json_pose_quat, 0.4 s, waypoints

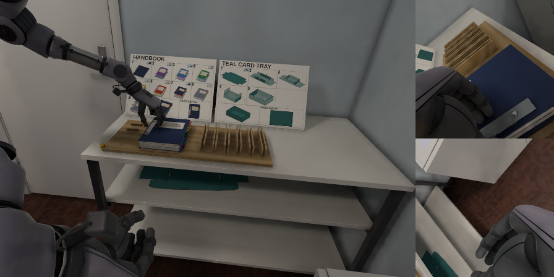R 273 -207 183, 37 90 -23, 26 -34 -91, 16, tips 15 31 124, 22 62 125, 5 62 125, -12 63 122, -31 63 109. L 302 412 65, 0 0 -100, -95 31 0, 27, tips 14 -26 125, 22 -69 126, 5 -68 125, -11 -40 64, -27 -37 58. Base. Camera 297 -485 491, 23 85 -48, 97 -23 5
{"right": {"position": [0.273, -0.207, 0.183], "rotation": [0.576, -0.784, 0.005, -0.232], "gripper": 0.016, "thumb": [0.015, 0.031, 0.124], "index": [0.022, 0.062, 0.125], "middle": [0.005, 0.062, 0.125], "ring": [-0.012, 0.063, 0.122], "little": [-0.031, 0.063, 0.109]}, "left": {"position": [0.302, 0.412, 0.065], "rotation": [0.000, -0.585, 0.811, 0.000], "gripper": 0.027, "thumb": [0.014, -0.026, 0.125], "index": [0.022, -0.069, 0.126], "middle": [0.005, -0.068, 0.125], "ring": [-0.011, -0.040, 0.064], "little": [-0.027, -0.037, 0.058]}, "base": [0.000, 0.000, 0.000]}

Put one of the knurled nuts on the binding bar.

{"right": {"position": [0.273, -0.206, 0.183], "gripper": 0.017, "thumb": [0.016, 0.031, 0.124], "index": [0.022, 0.063, 0.125], "middle": [0.005, 0.062, 0.126]}, "left": {"position": [0.302, 0.412, 0.092], "rotation": [-0.002, -0.582, 0.813, -0.001], "gripper": 0.028, "thumb": [0.015, -0.026, 0.125], "index": [0.023, -0.069, 0.126], "ring": [-0.011, -0.040, 0.066], "little": [-0.027, -0.037, 0.059]}}
